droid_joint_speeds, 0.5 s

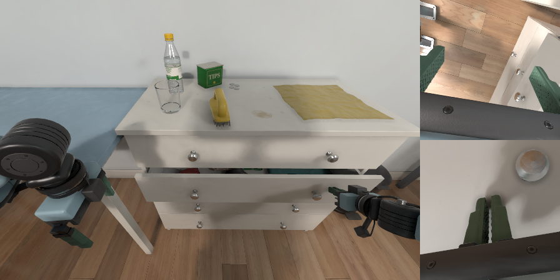R joints 95 75 -93 98 10 -23 81, 592 -473 603, 78 0 -63, 0 100 -1, 6. L joints 111 60 -69 129 88 -101 -18, 423 260 770, -1 0 -100, 100 8 -1, 107. Torso joints 231. Base. Head 0 40. Camera 251 0 1140, 77 0 -64, 0 -100 0

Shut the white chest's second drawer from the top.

[-0.01, -0.05, 0.03, -0.07, -0.03, 0.02, 0.02, 0.93, 0.00, 0.00, 0.00, 0.00, 0.00, 0.00, 0.00, 0.02, 0.000, 0.000, 0.000, 0.000, 0.00, 0.00]
